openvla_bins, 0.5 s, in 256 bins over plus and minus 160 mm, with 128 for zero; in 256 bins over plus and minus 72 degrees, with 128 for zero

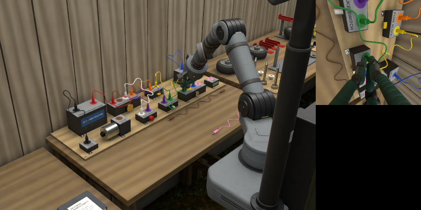R 131 -92 1866, -23 46 86, -96 -27 -11, 9. Base. Camera 937, 1 -87 -50

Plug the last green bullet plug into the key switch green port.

128 128 128 129 128 128 42 128 128 128
